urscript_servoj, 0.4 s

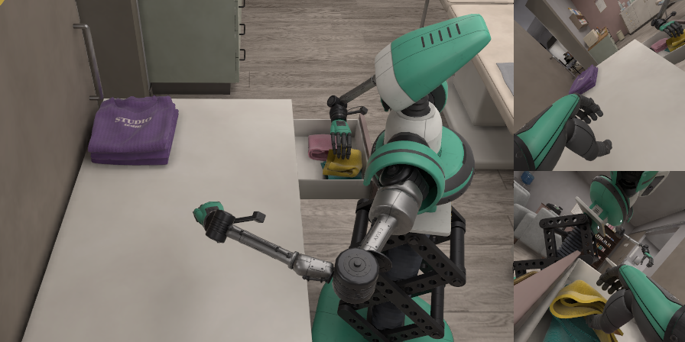R joints 21 74 -61 70 151 -94 -142, 228 -371 741, -16 58 -80, -21 77 61, 55, tips 14 11 124, 21 82 125, 4 81 125, -13 79 122, -28 82 110. L joints 59 78 -52 96 122 -59 -55, 504 313 975, 11 -19 -98, -49 84 -22, 47, tips 15 -16 124, 21 -77 125, 4 -78 125, -13 -78 122, -28 -80 109. Torso joints 254. Base. Camera 134 1310 2139, 19 -72 -67, -97 -26 1
servoj([0.3735, 1.2970, -1.0691, 1.2157, 2.6298, -1.6438, -2.4790]) # right
rq_move(109) # right
set_thumb([0.014, 0.011, 0.124]) # right
set_index([0.021, 0.082, 0.125]) # right
set_middle([0.004, 0.081, 0.125]) # right
set_ring([-0.013, 0.079, 0.122]) # right
set_little([-0.028, 0.082, 0.110]) # right
servoj([1.0289, 1.3625, -0.9074, 1.6715, 2.1219, -1.0212, -0.9651]) # left
rq_move(131) # left
set_thumb([0.015, -0.016, 0.124]) # left
set_index([0.021, -0.077, 0.125]) # left
set_middle([0.004, -0.078, 0.125]) # left
set_ring([-0.013, -0.078, 0.122]) # left
set_little([-0.028, -0.080, 0.109]) # left
set_torso([0.254])
set_base([0.000, 0.000, 0.0000])

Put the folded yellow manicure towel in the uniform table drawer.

servoj([0.3677, 1.3084, -1.0673, 1.2412, 2.6359, -1.6290, -2.4740]) # right
rq_move(115) # right
set_thumb([0.015, 0.013, 0.124]) # right
set_index([0.021, 0.081, 0.125]) # right
set_middle([0.004, 0.080, 0.125]) # right
set_ring([-0.012, 0.080, 0.122]) # right
set_index([0.021, -0.078, 0.125]) # left
set_ring([-0.013, -0.078, 0.121]) # left
set_little([-0.028, -0.081, 0.110]) # left
set_base([0.000, 0.000, 0.0002])
